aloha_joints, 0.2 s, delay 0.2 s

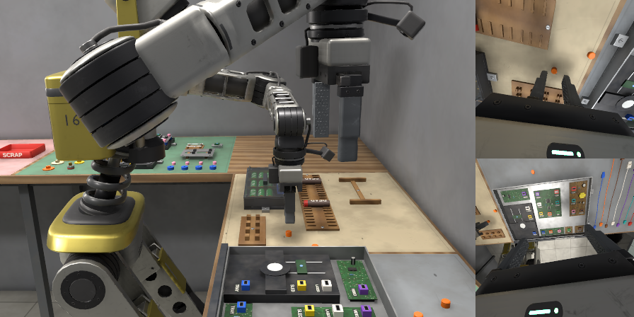R joints 141 81 -111 109 -72 115 -150, 330 -399 315, 0 0 -100, 0 -100 0, 110. L joints 79 13 -95 104 77 -86 86, 345 -19 53, 0 0 -100, -13 -99 0, 30. Torso joints 375. Base. Camera 177 -937 449, 6 96 -27, 100 -7 -3
[1.373, 0.220, -1.663, 1.821, 1.348, -1.493, 1.492, 0.27, 2.467, 1.408, -1.944, 1.894, -1.261, 2.009, -2.613, 1.00, 0.375, 0.000, 0.000, 0.000]

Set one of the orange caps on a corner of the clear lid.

[1.358, 0.224, -1.675, 1.820, 1.329, -1.480, 1.494, 0.27, 2.467, 1.408, -1.944, 1.894, -1.261, 2.009, -2.612, 1.00, 0.375, 0.000, 0.000, 0.000]
